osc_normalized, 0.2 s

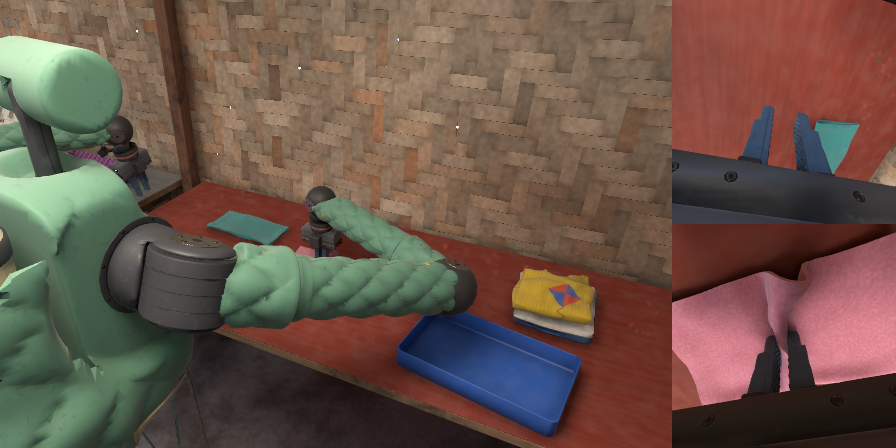R 736 -84 800, 0 0 -100, -1 -100 0, 9. L 604 488 970, 21 -1 -98, 98 0 21, 22. Base. Camera -353 -722 1644, 77 42 -49, 48 -88 0

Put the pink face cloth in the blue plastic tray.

[0.001, 0.002, 0.023, 0.000, 0.000, 0.000, 0.91, 0.000, 0.000, 0.000, 0.000, 0.000, 0.000, 0.60, 0.000, 0.000, 0.000]
